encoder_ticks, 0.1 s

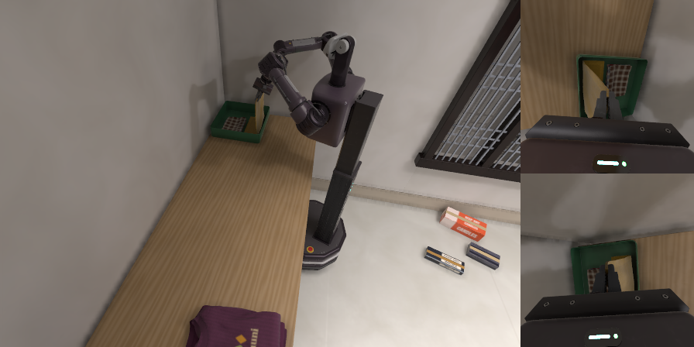R joints 124 46 -124 94 -69 -4 29, 616 -312 308, 44 -17 -88, -88 -31 -37, 3. L joints 126 -9 -116 81 -69 18 108, 532 -77 315, 37 8 -93, 87 31 37, 3. Torso joints 768. Base. Camera -242 1184 1145, 36 -61 -70, -85 -52 2
3454,2573,642,3118,1267,2005,2376,3,3480,1947,733,2974,1262,2250,3277,3,768,0,0,2048

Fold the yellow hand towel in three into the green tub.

3454,2572,642,3117,1267,2005,2376,0,3480,1947,733,2974,1262,2251,3276,0,768,0,0,2048
